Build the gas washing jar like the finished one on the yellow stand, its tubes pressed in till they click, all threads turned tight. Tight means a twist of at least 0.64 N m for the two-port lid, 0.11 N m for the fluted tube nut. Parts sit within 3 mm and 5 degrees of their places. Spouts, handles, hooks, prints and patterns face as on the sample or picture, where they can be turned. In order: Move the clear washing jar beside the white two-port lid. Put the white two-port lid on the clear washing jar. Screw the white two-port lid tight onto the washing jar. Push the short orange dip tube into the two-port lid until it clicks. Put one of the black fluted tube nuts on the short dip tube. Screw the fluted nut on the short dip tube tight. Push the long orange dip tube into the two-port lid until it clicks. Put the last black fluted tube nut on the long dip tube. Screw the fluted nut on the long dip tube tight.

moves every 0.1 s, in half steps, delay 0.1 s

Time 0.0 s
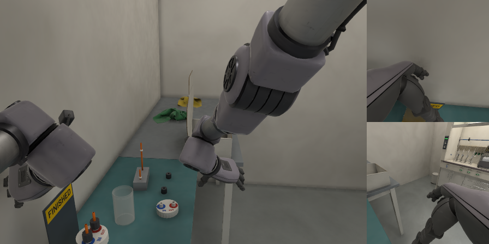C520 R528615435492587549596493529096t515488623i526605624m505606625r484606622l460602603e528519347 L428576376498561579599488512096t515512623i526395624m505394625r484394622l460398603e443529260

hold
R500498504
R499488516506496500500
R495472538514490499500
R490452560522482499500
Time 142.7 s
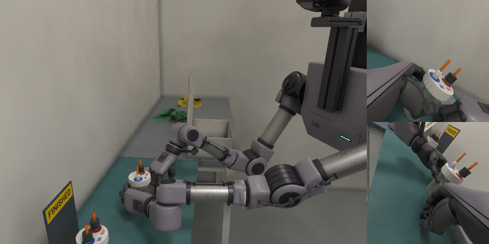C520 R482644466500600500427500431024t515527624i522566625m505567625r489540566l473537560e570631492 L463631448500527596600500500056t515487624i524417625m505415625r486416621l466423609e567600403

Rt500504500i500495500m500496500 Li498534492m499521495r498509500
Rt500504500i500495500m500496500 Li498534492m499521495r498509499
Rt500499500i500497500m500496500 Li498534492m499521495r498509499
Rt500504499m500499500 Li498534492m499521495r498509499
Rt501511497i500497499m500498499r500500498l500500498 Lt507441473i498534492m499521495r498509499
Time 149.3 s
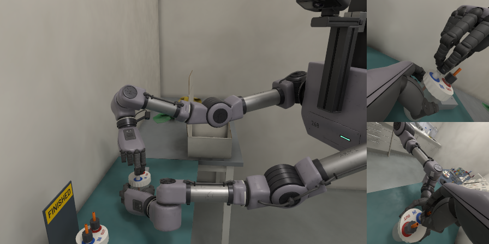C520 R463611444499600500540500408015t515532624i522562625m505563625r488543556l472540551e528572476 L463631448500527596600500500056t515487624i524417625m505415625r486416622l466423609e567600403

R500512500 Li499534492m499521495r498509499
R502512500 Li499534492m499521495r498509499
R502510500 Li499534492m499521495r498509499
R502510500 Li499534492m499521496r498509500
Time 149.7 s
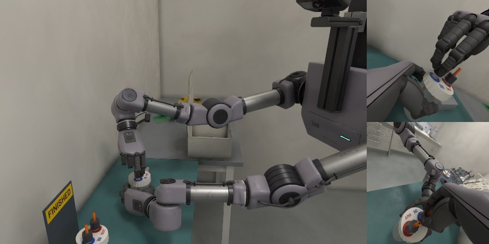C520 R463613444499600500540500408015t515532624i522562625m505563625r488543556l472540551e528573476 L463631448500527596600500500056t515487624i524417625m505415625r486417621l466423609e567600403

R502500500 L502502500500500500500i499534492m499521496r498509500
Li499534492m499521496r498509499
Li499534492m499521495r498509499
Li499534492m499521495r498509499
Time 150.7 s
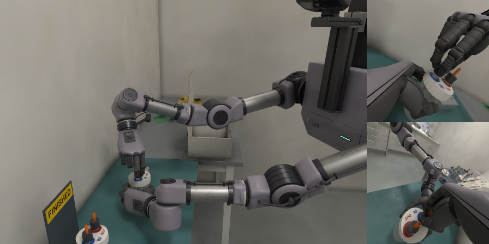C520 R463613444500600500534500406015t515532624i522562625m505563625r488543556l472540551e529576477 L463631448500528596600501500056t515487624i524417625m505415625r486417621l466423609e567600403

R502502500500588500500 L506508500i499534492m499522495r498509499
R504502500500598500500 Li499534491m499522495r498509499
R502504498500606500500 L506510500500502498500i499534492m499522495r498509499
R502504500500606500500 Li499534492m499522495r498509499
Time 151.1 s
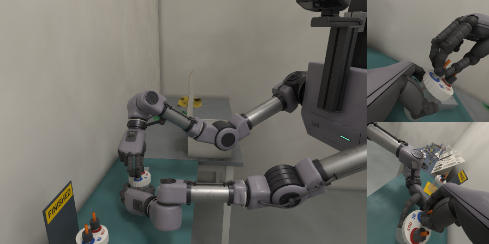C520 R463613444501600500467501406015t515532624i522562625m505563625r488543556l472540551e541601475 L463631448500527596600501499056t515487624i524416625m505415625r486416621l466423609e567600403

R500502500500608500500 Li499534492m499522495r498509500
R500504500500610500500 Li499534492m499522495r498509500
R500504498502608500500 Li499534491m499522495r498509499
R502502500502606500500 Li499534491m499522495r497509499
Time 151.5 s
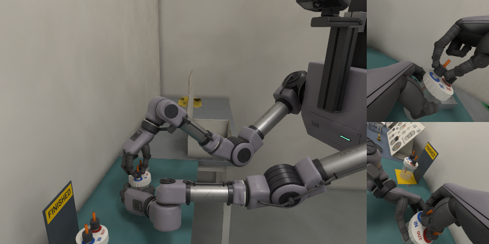C520 R463613443501600499414500449015t515532624i522562625m505562625r488543556l472540551e549607466 L463631448501528596600501499056t515486624i524416625m505415625r486416622l466423609e567600402

R500502500502608500500 Li499534492m499522495r497509499
R500504498504608500500 Li499534492m499521495r497509499
R500502498504606500500 Li499534492m499522495r497509499
R500504500502606500500 Li499534492m499522495r497509499
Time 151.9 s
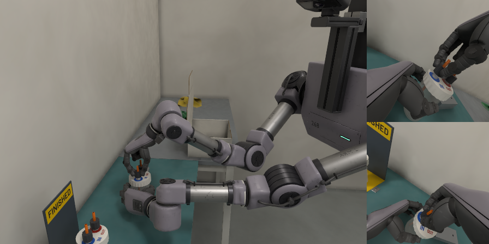C520 R463613443500600498403501525015t515532624i522562625m505562625r488543556l472540551e555604454 L463631448501528596600501499056t515487624i524416625m505415625r486416621l466423609e567600402

R500504500502600500500 Li499534492m499521495r497509499
R500502500502562500500 Li499534492m499521495r497509500
R502502502502526500500 Li499534492m499521495r497509500
R504502502500504500500 Li499534492m499521496r497509499
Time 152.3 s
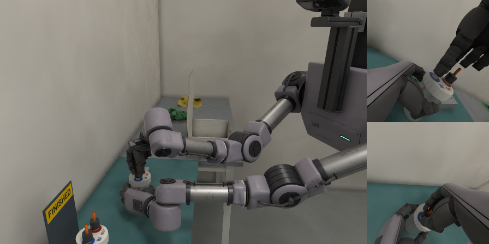C520 R462613443499600500438500579015t515532624i522561625m505562625r488543556l472540551e550593450 L463631448501528596600501499056t515487624i524416625m505415625r486416621l466423609e567600402

Li499534492m499521496r497509499
Rt500511497i500494498m500496498l500501500 Li499534492m499521495r497509499
R502502502500498500500t500504499i500498499m500498499l500501500 Li499534492m499521495r497509499
R502502502500492500500t500499500i500501500m500501500l500499500 Li499534492m499521495r497509499
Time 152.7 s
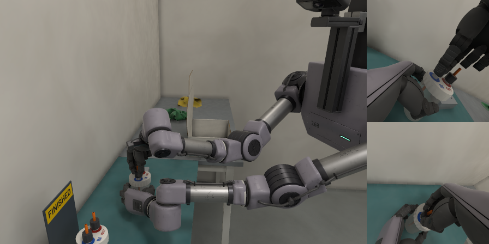C520 R462613443499600500440500580015t515532625i522562625m505562625r488543556l472540551e550592450 L463631448501528596600501499056t515487624i524416625m505415625r486416621l466423609e567600402

R502502502500470498500l500499500 Li499534492m499521496r497509499
R504502500500444498500i500501500m500501500 Li499534492m499521496r497509500
R504502500500420500500t500499500i500501500m500501500 Li499534492m499521496r497509500
R504502500500404500500t500498500i500503500m500503500 Li499534492m499521495r497509499
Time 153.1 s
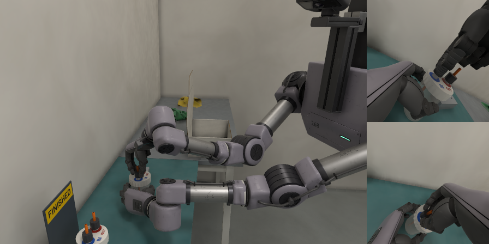C520 R462613443500600499419501559019t515530625i522563625m505564625r488543556l472539551e552597451 L463631448501528596600501499056t515487624i524416625m505415625r486416622l466423609e567600402

R502500502500400500500t500496500i500504500m500504500 Li499534492m499522495r497509499
R500500502500396500500m500502500 Li499534492m499522495r497509499
R502500502500394500500r500498505l500499504 Li499534492m499522495r497509499
R502500502498394500500r500497506l500499506 Li499534492m499521495r497509499
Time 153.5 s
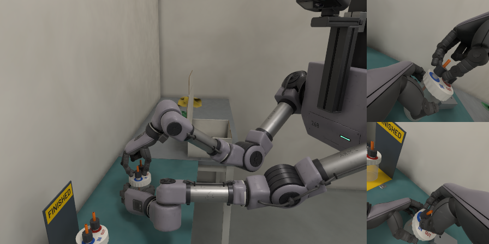C520 R462613443501600500400501490026t515526625i522567625m505567625r488543556l472539551e554605457 L463631448501528596600501499056t515487624i524416625m505415625r486416622l466423609e567600402

R502500502498394500500t500501500r500498508l500499506 Li499534492m499521495r497509499
R502500502498396500500m500501501l500499505 Li499534492m499522495r497509499
R502500500500396498500r500500504 Li499534492m499521496r497509500
R502500500500396498500 Li499534492m499521496r497509500
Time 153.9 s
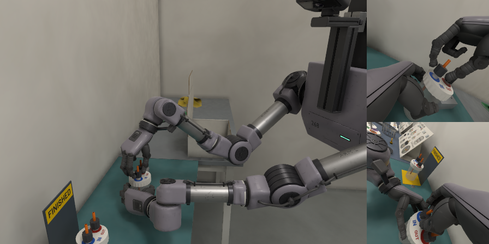C520 R463613443500600501442501418026t515527625i522568625m505568625r489540565l473537559e544604473 L463631448501528596600501499056t515487624i524416625m505415625r486416621l466423609e567600402

R500500502498394498500 Li499534492m499521495r497509499
R502500504498402498500 Li499534492m499522495r497509499
R502498502498420498500 Li499534492m499522495r497509499
R502500502500442498500t499499500 Li499534492m499521496r497509499
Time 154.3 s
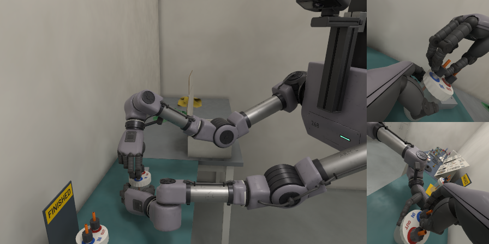C520 R462613444500600500502500400025t516527625i522568625m505568626r489540566l473537559e535592478 L463631448501528596600501499056t515487624i524417625m505415625r486416621l466423609e567600403

R502502502500454498500 Li499534492m499521496r497509499
R500502500500458500500 Lt508441473i499534492m499521495r497509499
R502500500500462500500 Li499534492m499522495r497509499
R504498500500478500500 Li499534492m499521495r497509500
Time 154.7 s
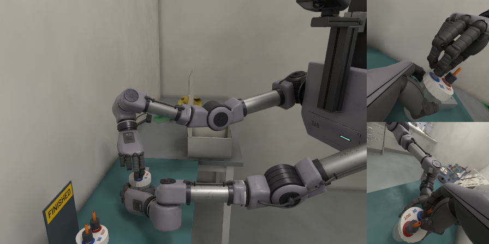C520 R462613444500600500536500407026t515527625i522568625m505568626r489540566l473537559e529575477 L463631448501528596600501499056t516487624i524417625m505415625r486417621l466423609e567600402

Li499534492m499521496r497509500
Li499534492m499521496r497509500
R502502500 Li499534492m499521496r497509499
Rt500503500i500498500m500497500 Li499534492m499521495r497509499
Rt500506500i500495500m500494500 Lt507441473i499534492m499521495r497509499
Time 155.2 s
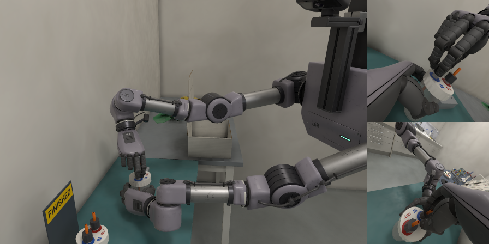C520 R462613444500600500542500409026t515527625i522568625m505568626r489540566l473537559e528568476 L463631448501528596600501499056t516487624i524416625m505415625r486417622l466423609e567600402

Rt500506500 Li499534492m499521496r497509499
R502502500500502500500t500506500i500495500m500494500 Li499534492m499521496r497509499
R500502500500508500500t501503499i500498499m500498499 Li499534492m499521496r497509499
R500502500502518500500t501509497i500496499m500496498r500500499l500500499 Li499534492m499521496r497509499
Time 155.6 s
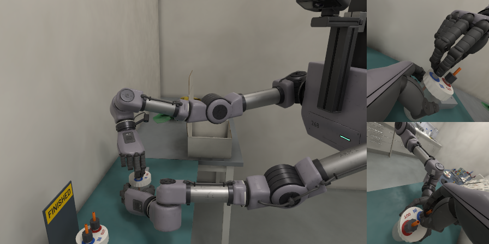C520 R462613444500600500540500409017t514531625i522564626m505562626r489540566l473537559e528568476 L463631448501528596600501499056t516487624i524416625m505415625r486417621l466423609e567600402

R502502500502532500500t502516495i499493498m500494497r500500497l500500497 Li499534492m499521495r497509499
R504502500500554500500t502518494i499490497m500492496 Li499534492m499521495r497509499
R504502500498570500500r500500497l500500498 Lt506441473i499534492m499521496r497509499
R504502500498582500500i499490497m500492497r500500497l500500498 Li499534492m499521496r497509499
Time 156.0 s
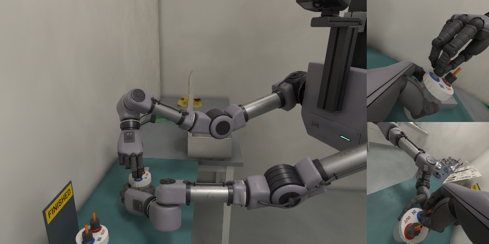C520 R462613444500600501511501401015t514533624i522564625m505561625r489540563l473537556e531583477 L463631448501528596600501499056t516487624i524417625m505415625r486417621l466423609e567600402

R502500498500596500500l500500498 Li499534492m499521496r497509499
R502500498500606500500r500500497l500500498 Li499534492m499521496r497509500
R502502498500608500500 Li499534492m499521495r497509500
R502502498500608500500i499490497r500501497l500501498 Li499534492m499521495r497509499
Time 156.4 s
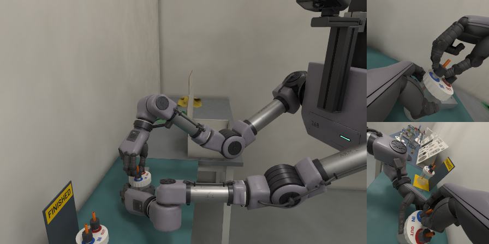C520 R463613444501600500444500417014t514533624i522563625m505561625r489540560l473537554e542602475 L463631448501528596600501499056t516487624i524416625m505415625r486416622l466423609e567600402

R502500498500610500500 Li499534492m499521495r497509499
R502500498502610500500 Li499534492m499521496r497509499
R500502496502608500500t503518494r500501499l500501499 Li499534492m499521496r497509499
R500502496502610500500 Li499534492m499521496r497509499
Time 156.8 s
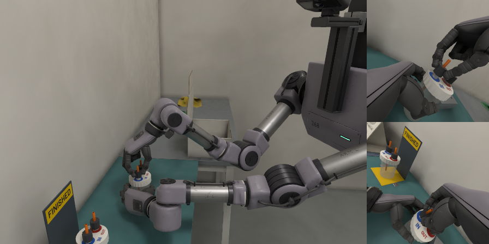C520 R463613444501600498402500482014t514532624i522563625m505561625r488541557l473538552e553607462 L463631448501528596600501499056t516487624i524416625m505415625r486416622l466423609e567600402

R500500498502610500500 Li499534492m499522495r497509499
R498500498504610500500t504518494r500501499l500501499 Li499534492m499522495r497509499
R498502498504608498500 Li499534492m499522495r497509499
R500500498502590500500 Li499534492m499522495r497509499
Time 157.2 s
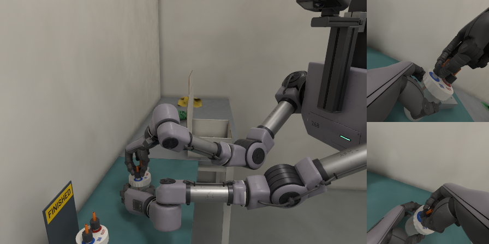C520 R463613443500600498418501557014t514532624i522563625m505560625r488543556l472540551e554601452 L463631448501528596600501499056t516486624i524416625m505415625r486416621l466423609e567600402

R500500500502548500500 Li499534492m499522495r497509499
Li499534492m499521495r497509499
Lt506442473i499534492m499521495r497509500
Li499534492m499522495r497509500
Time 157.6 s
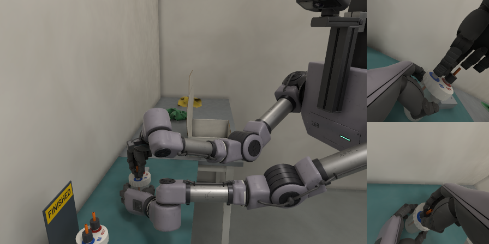C520 R462613443499600499440500580014t514532624i522563625m505560625r488543556l472540551e550593451 L463631448501528596600500499056t516486624i524416625m505415625r486416622l466423609e566600402

Rt502510498i500495499m500497499 Li499534491m499522495r497509499
R500500500502496500500t500501500i500499500m500499500 Li499534491m499522495r497509499
R502500500502482500500t500499500i500501500m500501500 Li499534491m499522495r497509499
R502502500500460498500 Li499534492m499522495r497509499
R502502500500434498500t500500499i500501500m500501500 Li499534492m499521495r497509499
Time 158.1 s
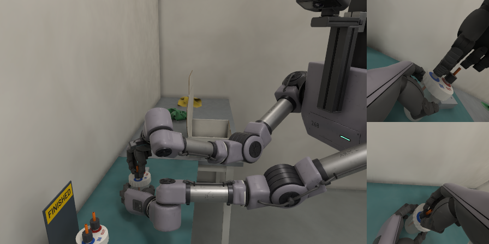C520 R462613443499600500433500574018t514529625i522564626m505561625r488543556l472540551e551594451 L463631448501528596600501499056t516486624i524416625m505415625r486416621l466423609e567600402

R502502500500412500500i500501500m500501500 Li499534492m499521495r497509499
R504502500500400500500t500497500i500504500m500505500 Li499534492m499521495r497509499
R502500502500396500500t500496500 Li499534492m499521495r497509499
R500500502500394500500i500502500m500504500 Li499534492m499521495r497509500
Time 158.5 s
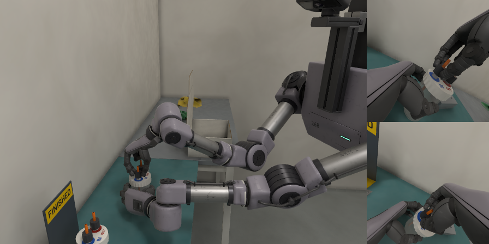C520 R463613443500600499402501519023t514528624i522566625m505565625r488543556l472540551e555603454 L463631448501528596600501499056t515487624i524416625m505415625r486416621l466423609e567600402

R502500500500398500500t501499500r500498505l500499504 Li499534492m499521496r497509500
R502500500500398500500r500497506 Li499534492m499521496r497509500
R502500502500396500500r500497507l500499505 Li499534492m499521496r497509499
R500500504500394498500r500499505l500499504 Li499534492m499521495r497509499
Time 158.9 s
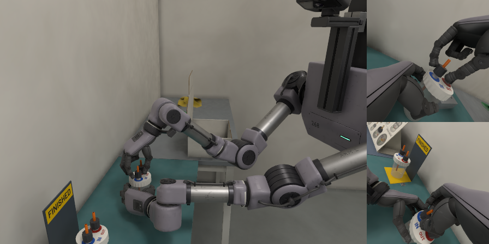C520 R463613443500600500415500447026t515526624i522568626m505567625r489540561l473539555e551607464 L463631448501528596600501499056t515487624i524416625m505415625r486416622l466423609e567600402

R500500502498394498500r500500504l500499504 Li499534492m499521495r497509499
R500500502498398498500 Li499534492m499521495r497509499
R502500502500398498500 Li499534492m499521496r497509499
R502500502500410498500 Li499534492m499521496r497509499
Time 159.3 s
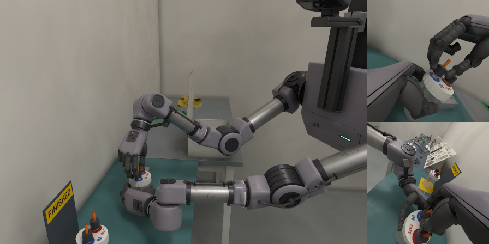C520 R462613444500600501475500403026t515527624i522567625m505567625r489540566l473538559e539599476 L463631448501528596600501499056t515487624i524417625m505415625r486417621l466423609e567600402

R502500502498428498500 Li499534492m499521496r497509499
R502500504500446498500 Li499534492m499521495r497509500
R502500502500454498500 Li499534492m499521495r497509500
R500500500500458498500 Li499534492m499521495r497509499
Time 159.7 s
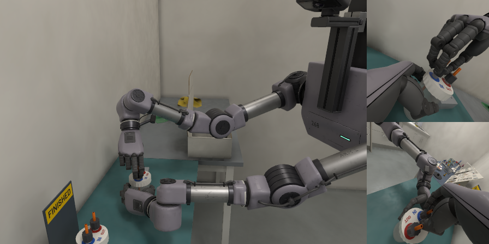C520 R462613444500600500525500403026t515526624i522567625m505567625r489540566l473538559e531583478 L463631448501528596600501499056t515487624i524416625m505415625r486416622l466423609e567600403

R502500500500470500500 Li499534492m499521496r497509499
Li499534492m499521496r497509499
Li499534492m499521496r497509499
Li499534492m499521495r497509499
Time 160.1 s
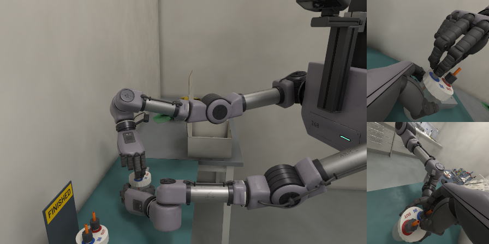C520 R462613444500600500542500409026t515526624i522567626m505567625r489540566l473538559e528568476 L463631448501528596600501499056t515487624i524416625m505415625r486416621l466423609e567600403

Rt500501500i500499500m500499500 Li499534492m499521495r497509499
Rt500504500i500495500m500496500 Li499534492m499521495r497509500
Rt500505500i499494500m500495500 Li499534492m499521496r497509500
Rt500505500i499494500m500495500 Li499534492m499521496r497509500
R502502500500504500500t500504500i500499500m500495500 Li499534492m499521495r497509499
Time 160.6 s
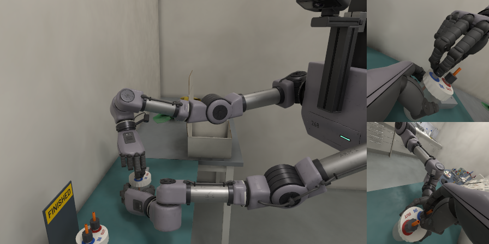C520 R462613444500600500541500409019t515529624i522564626m505564625r489540566l473538559e528569476 L463631448501528596600501499056t515487624i524416625m505415625r486416622l466423609e567600402

R500502500500514500500t500501499i500497499m500499499 Li499534492m499521495r497509499
R500502502500524500500t501508498i500494498m500497498r500500499 Li499534492m499521495r497509499
R502502502500544500500t501514495i499491497m500494497r500500497l500500497 Li499534492m499521495r497509499
R502502500500564500500t502517495i499489497m500492497 Li499534492m499521495r497509499
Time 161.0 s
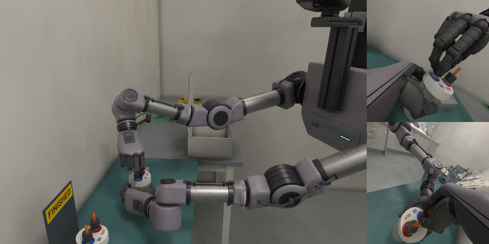C520 R462613444500600500533500405017t515531624i522563626m505562625r489540566l473538559e529576477 L463631448501528596600501499056t515486624i524416625m505415625r486416621l466423609e567600402

R504502500500580498500r500500497 Li499534492m499521496r497509499
R502502500500592498500r500500497l500500498 Li499534492m499521496r497509499
R502502498500602500500l500500498 Li499534492m499521495r497509500
R502502498500608500500r500500497l500500498 Li499534492m499522495r497509500
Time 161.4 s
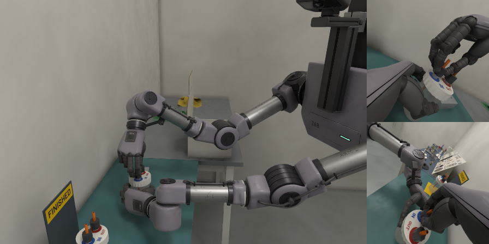C520 R462613444501600500478500402015t515532624i522562626m505562625r489540562l473538556e537596477 L463631448501528596600501499056t515486624i524416625m505415625r486416621l466423609e567600402

R502502500500606500500 Li499534492m499521495r497509499
R502502500500608500500r500501497l500501498 Li499534492m499522495r497509499
R502502498502608500500 Li499534492m499522495r497509499
R502502498502610500500 Li499534492m499522495r497509499
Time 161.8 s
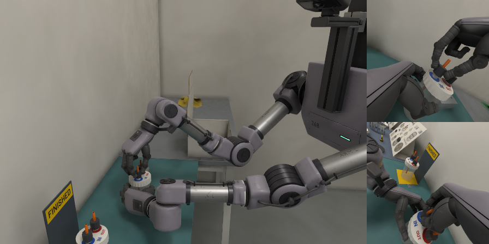C520 R463613444501600499416500446015t515532624i522562626m505561625r489540558l473538554e549607467 L463631448501528596600501499056t515486624i524416625m505415625r486416621l466423609e567600402

R500502498502608500500r500501499l500501498 Li499534492m499522495r497509499
R500502498502608500500 Li499534492m499521495r497509499
R500502498504608500500 Li499534492m499521495r497509500
R500502500502608498500r500502499l500501500 Li499534492m499521495r497509500
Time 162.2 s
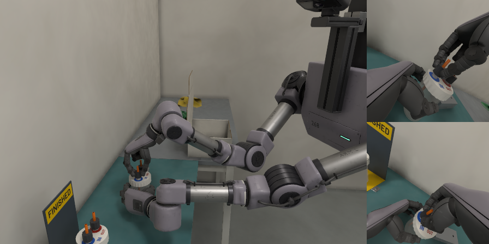C520 R463613443500600498403501524015t515532624i522562626m505561625r488541557l472540551e555604454 L463631448501528596600501499056t515486624i524416625m505415625r486416621l466423609e567600402

R500500500502600500500 Li499534492m499521495r497509499
R502500500502564500500 Li499534492m499521495r497509499
Li499534492m499521496r497509499
R502502502500504500500t502514496i499492497m500495498 Li499534492m499521496r497509499
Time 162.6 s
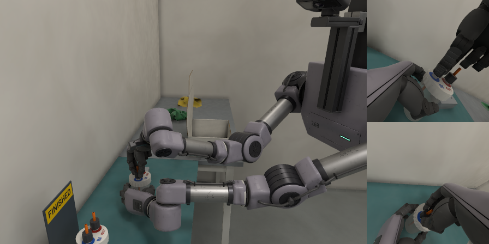C520 R462613443499600500438500579015t515532624i522562626m505561625r488543556l472540551e550593450 L463631448501528596600501499056t515487624i524417625m505415625r486416621l466423609e567600402

Rt502511497i499493498m500496499 Li499534492m499521496r497509499
Li499534492m499521495r497509499
Rt502509498i500495499m500497499 Li499534492m499521495r497509500
R502500500500498500500t500503499i500498499m500499499 Li499534492m499521495r497509500
R502502500500492500500t499500500i500500499m500500499 Li499534492m499521496r497509499
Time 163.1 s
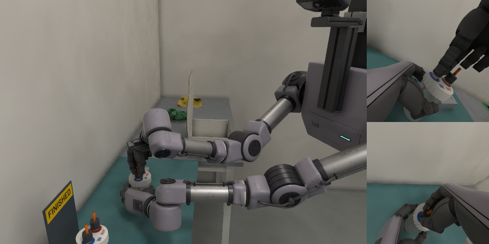C520 R462613443499600500440500580016t515531624i522562626m505561625r488543556l472540551e550593450 L463631448501528596600501499056t515487624i524416625m505415625r486416622l466423609e567600402

R502502500500470500500t500499500i500501500m500501500 Li499534492m499521496r497509499
R502502500500444498500m500501500 Li499534492m499521495r497509499
R502500500500420500500t500499500i500501500m500501500 Li499534492m499521495r497509499
R502500500500406500500t500497500i500503500m500503500 Li499534492m499521495r497509499
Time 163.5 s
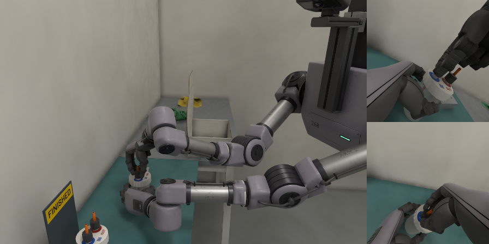C520 R462613443500600500419500559019t515529625i522564626m505563625r488543556l472540551e552597451 L463631448501528596600501499056t515487624i524416625m505415625r486416621l466423609e567600402

R502502502500400500500t500496500i500504500m500505500 Li499534492m499521496r497509499
R502502502500396500500t500497500m500503500r500499501l500500501 Li499534492m499521496r497509500
R502500502500396500500t500499500r500498505l500499504 Li499534492m499521496r497509500
R502500500500396500500r500497506l500499504 Li499534492m499521495r497509500
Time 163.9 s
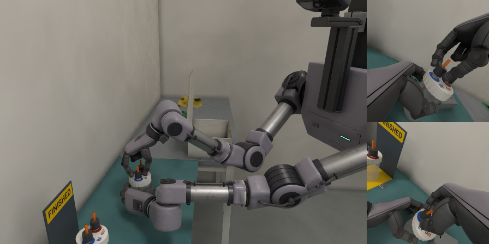C520 R463613443500600500401500490027t515525625i522568626m505567625r488543556l472540552e555606457 L463631448501528596600501499056t515487624i524416625m505415625r486416622l466423609e567600402

R502500500498396500500r500498507l500499504 Li499534492m499522495r497509499
R502500502498396498500r500499505l500499504 Li499534492m499521495r497509499
R500498502500396498500m500501500r500500504l500499503 Li499534492m499521495r497509499
R500500502500394498500l500499503 Li499534492m499521495r497509499
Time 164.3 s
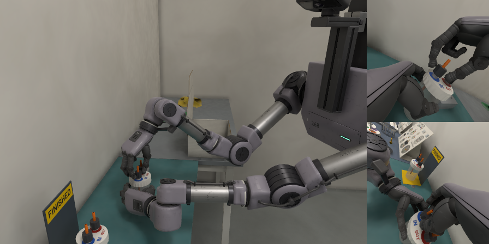C520 R463613443500600500435500424026t515526625i522568626m505567625r489540564l473539557e547606470 L463631448501528596600501499056t515487624i524417625m505415625r486416621l466423609e567600402

R500500502498394498500 Li499534492m499521496r497509499
R502500504498398498500l500499501 Li499534492m499521496r497509499
R502500504498420498500 Li499534492m499521496r497509499
R502500502500444498500 Li499534492m499521496r497509500
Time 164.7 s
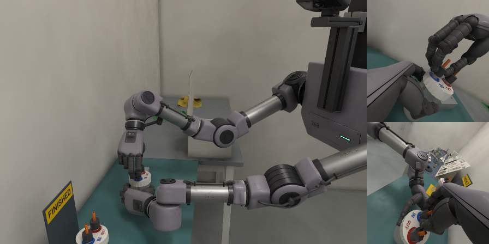C520 R462613443500600500503500400026t515527625i522568626m505568625r489540566l473538560e535592478 L463631448501528596600501499056t515487624i524417625m505415625r486417621l466423609e567600403

R502502502500454498500 Li499534492m499521496r497509500
R500500500500458498500 Li499534492m499522495r497509499
R502500500500464500500 Li499534492m499521495r497509499
R502498500500478500500 Li499534492m499522495r497509499
